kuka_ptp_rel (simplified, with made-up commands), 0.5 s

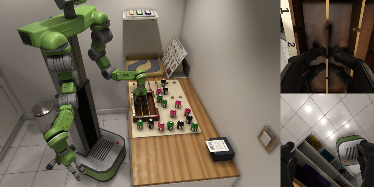R joints 55 -22 84 49 124 143 -101, 311 -525 133, 0 0 -100, -98 17 0, 126, tips 18 -74 147, 18 74 147, -18 74 147, -18 -74 147. L joints -9 -28 52 86 124 143 -19, 401 147 52, 0 0 -100, 88 47 0, 2, tips 18 8 147, 18 -10 146, -18 -9 147, -18 9 147. Torso joints 792. Base. Camera 816 -801 992, -31 71 -63, 91 41 0

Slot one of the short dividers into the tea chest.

R: PTP_REL {A1 0.01, A2 0.11, A3 -0.09, A4 -0.06, A5 0.03, A6 -0.04, A7 0.02}
L: PTP_REL {A1 -0.07, A2 -1.57, A3 4.38, A4 -0.94, A5 -3.18, A6 4.03, A7 -3.10}
L: GRIP(23.8)
L: SET_thumb({thumb_x 0.0, thumb_y 12.6, thumb_z 0.4})
L: SET_index({index_x 0.0, index_y -11.0, index_z 0.1})
L: SET_middle({middle_x 0.0, middle_y -12.0, middle_z 0.3})
L: SET_ring({ring_x 0.0, ring_y 12.0, ring_z 0.4})
